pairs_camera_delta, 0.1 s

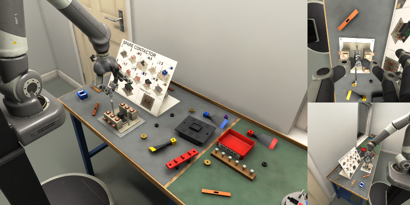R -213 -67 1198, 5 78 63, 70 -47 53, 11, tips 0 -19 176, 30 95 176, 0 15 178, -30 106 172. Base. Camera 831, -1 -80 -60

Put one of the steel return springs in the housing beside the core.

position x=+0 y=+7 z=+6 grip=-11 thumb thumb_x=+0 thumb_y=+7 thumb_z=-3 index index_x=+0 index_y=+0 index_z=+0 middle middle_x=+0 middle_y=-12 middle_z=-4 ring ring_x=+0 ring_y=+3 ring_z=-2 | base forward=+0 left=+0 turn_left=+0.0
